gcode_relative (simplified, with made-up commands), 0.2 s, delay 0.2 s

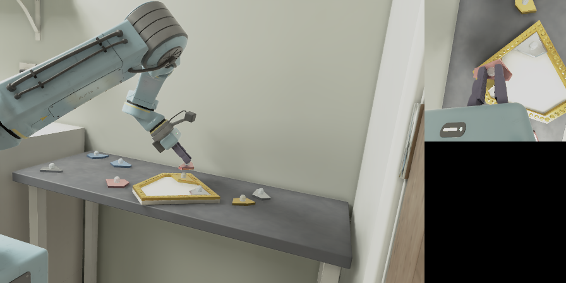R 588 -194 82, 23 -67 -71, -95 -33 0, 14. Camera -265 -555 329, 93 31 -20, 34 -94 9

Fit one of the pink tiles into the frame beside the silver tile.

G91 G1 X-10.2 Y-5.3 Z-0.5 A0.0 B-0.1 C-8.4 S0.0
